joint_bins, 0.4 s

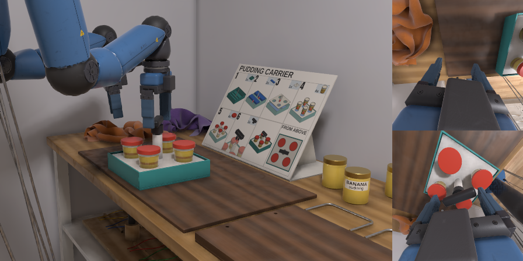R joints -33 9 100 0 -109 84, 424 4 154, 1 0 -100, -78 -63 -1, 94. L joints 11 -6 113 3 -101 -25, 417 267 132, 12 -4 -99, -26 -96 0, 73. Torso joints 845. Base. Camera -98 -1034 393, 51 83 -23, 85 -52 0

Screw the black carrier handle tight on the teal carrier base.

121 143 108 127 132 231 217 128 128 128 128 128 128 197 128 128 128 128
